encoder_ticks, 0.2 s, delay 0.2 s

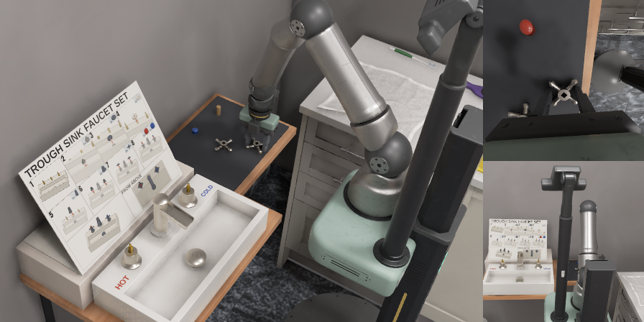R joints 1 39 -15 121 24 23 -131, 452 -105 23, 0 -1 -100, -99 -11 0, 46. Torso joints 540. Camera -207 1254 1382, 33 -64 -69, -85 -52 7
2062,2488,1876,3429,2318,2308,553,46,540

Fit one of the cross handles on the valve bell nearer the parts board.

2060,2483,1874,3430,2316,2312,555,23,540
